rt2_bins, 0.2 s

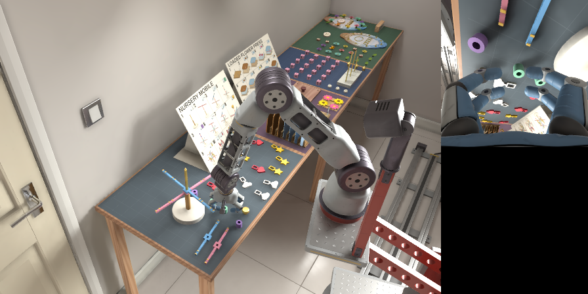R 698 62 832, 6 -27 -96, 98 17 1, 35, tips 18 -26 130, 18 25 130, -18 25 131, -18 -25 131. Base. Camera 378 1082 2047, 25 -72 -64, -95 -32 0

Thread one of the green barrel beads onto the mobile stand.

0 131 133 122 129 130 139 185 128 128 128 128 128 128 128 128 128 128 128 128 128 128 128
